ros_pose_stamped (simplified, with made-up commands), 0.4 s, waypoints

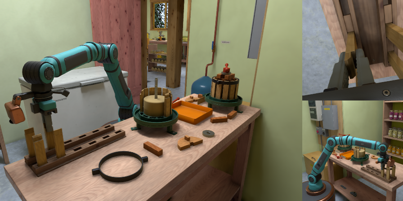R 915 -180 122, 0 0 -100, 64 77 0, 13. Base. Camera 1661 273 500, -95 -5 -32, -6 100 0
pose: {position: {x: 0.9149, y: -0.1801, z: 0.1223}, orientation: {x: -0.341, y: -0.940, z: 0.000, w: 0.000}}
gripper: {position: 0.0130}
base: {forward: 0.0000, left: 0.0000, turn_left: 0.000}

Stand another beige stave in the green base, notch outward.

pose: {position: {x: 0.9127, y: -0.1748, z: 0.1674}, orientation: {x: -0.344, y: -0.939, z: -0.001, w: 0.000}}
gripper: {position: 0.0000}
